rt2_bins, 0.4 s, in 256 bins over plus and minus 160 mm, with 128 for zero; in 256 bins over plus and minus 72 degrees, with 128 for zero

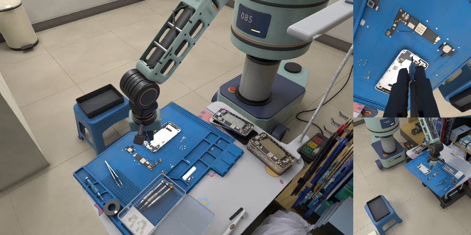R 711 83 484, -6 -8 -99, 82 -57 0, 10. Camera 945 521 1083, -44 -55 -71, -77 63 -1

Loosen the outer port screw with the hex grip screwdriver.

0 128 128 125 128 128 132 255
